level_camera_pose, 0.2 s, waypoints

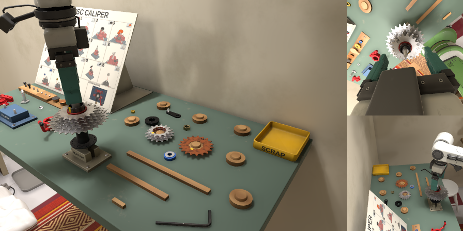R -210 219 526, 0 100 1, 33 1 -94, 92. Base. Camera 395, -1 48 88, 100 2 0
R448555381500600501533501406092 B500500500

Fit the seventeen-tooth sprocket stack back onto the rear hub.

R450550384500600501532500405087
